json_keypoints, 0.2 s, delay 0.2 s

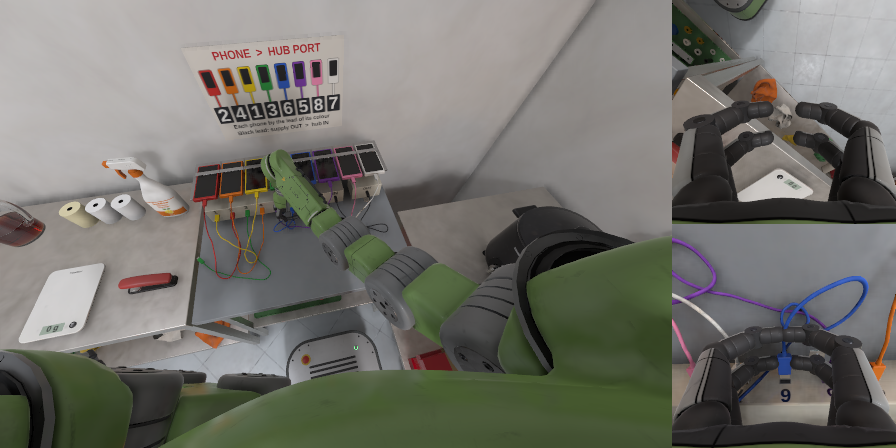R 598 50 32, 0 0 -100, 0 100 0, 0, tips 18 -5 129, 18 3 129, -18 14 130, -18 -13 130. L 176 555 103, 0 0 -100, -71 71 0, 21, tips 18 18 131, 18 -18 130, -18 -19 130, -18 19 131. Base. Camera 100 -12 738, 52 -11 -85, -20 -98 0
{"right": {"points": [597.8, 50.1, 152.3, 597.8, 40.0, 32.3, 597.8, 60.0, 32.3], "thumb": [18.4, -5.5, 128.5], "index": [18.4, 3.4, 128.9], "middle": [-18.4, 13.6, 129.8], "ring": [-18.4, -13.5, 129.9]}, "left": {"points": [175.5, 555.3, 223.1, 161.2, 569.9, 103.1, 190.1, 541.0, 103.1], "thumb": [18.4, 18.5, 130.7], "index": [18.4, -18.4, 130.3], "middle": [-18.4, -18.8, 130.3], "ring": [-18.4, 18.7, 130.6]}, "base": [0.0, 0.0, 0.000]}

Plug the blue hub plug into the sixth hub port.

{"right": {"points": [609.8, 49.9, 152.5, 610.0, 39.8, 32.5, 610.1, 60.0, 32.5], "thumb": [18.4, 14.9, 111.0], "index": [18.4, -27.4, 98.9], "middle": [-18.4, -19.5, 100.7], "ring": [-18.4, 20.3, 100.4]}, "left": {"points": [175.1, 555.1, 223.2, 160.9, 569.7, 103.2, 189.6, 541.2, 103.1], "thumb": [18.4, 17.7, 130.1], "index": [18.4, -18.5, 130.2], "middle": [-18.4, -19.1, 130.2], "ring": [-18.4, 18.6, 130.6]}}
